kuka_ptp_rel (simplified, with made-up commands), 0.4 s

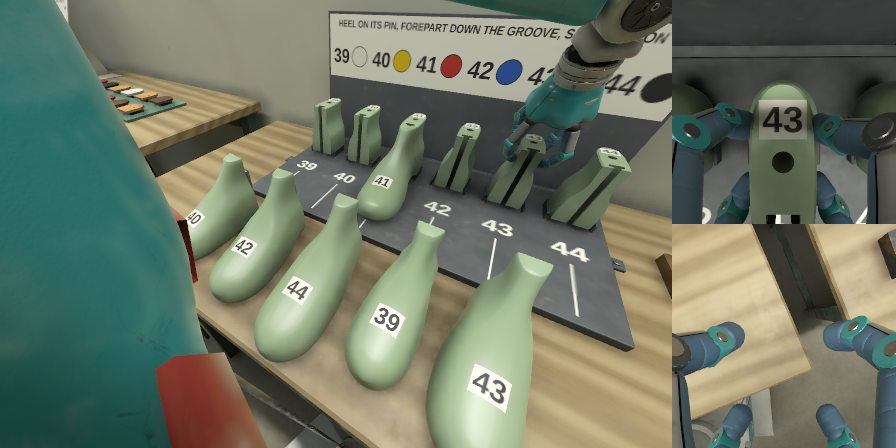R joints 80 88 -86 136 -107 67 29, 384 -325 225, 31 -1 -95, -72 -66 -23, 65, tips 0 -40 123, 39 0 123, 0 39 123, -39 0 123. L joints 73 24 -70 54 -121 73 22, 641 161 117, 33 11 -94, 86 -45 25, 43, tips 0 27 122, 28 0 122, 0 -29 122, -28 0 122. Torso joints 513. Base. Head 51 43. Camera 129 64 312, 46 57 -68, 78 -63 0

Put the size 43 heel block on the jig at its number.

R: GRIP(66.1)
L: PTP_REL {A1 -0.10, A2 -0.07, A3 -0.07, A4 -0.10, A5 -0.04, A6 -0.14, A7 0.01}
L: GRIP(54.3)
L: SET_thumb({thumb_x 0.0, thumb_y 34.9, thumb_z 15.6})
L: SET_index({index_x 46.8, index_y 1.0, index_z 26.4})
L: SET_middle({middle_x 1.0, middle_y -46.6, middle_z 25.4})
L: SET_ring({ring_x -45.6, ring_y 1.0, ring_z 24.5})
